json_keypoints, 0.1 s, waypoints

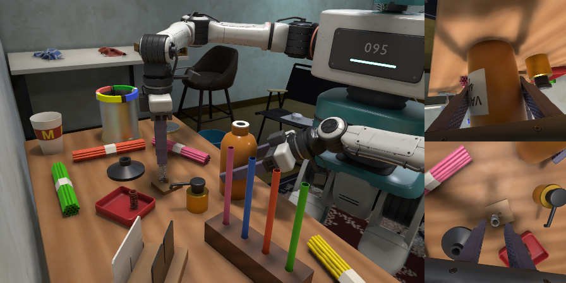R 498 -336 89, 0 0 -100, 55 83 0, 36. L 384 -196 65, 31 -79 -53, 93 36 0, 86. Base. Camera 922 222 463, -67 -61 -43, -69 73 3
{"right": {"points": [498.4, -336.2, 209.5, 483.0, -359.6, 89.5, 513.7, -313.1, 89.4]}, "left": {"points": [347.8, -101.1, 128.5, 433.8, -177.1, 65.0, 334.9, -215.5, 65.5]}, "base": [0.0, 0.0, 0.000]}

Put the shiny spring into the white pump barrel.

{"right": {"points": [496.7, -334.8, 181.5, 481.6, -358.3, 61.5, 512.1, -311.6, 61.5]}, "left": {"points": [346.9, -100.7, 129.0, 428.5, -178.4, 65.6, 338.7, -213.3, 65.9]}, "base": [0.2, 0.0, 0.000]}
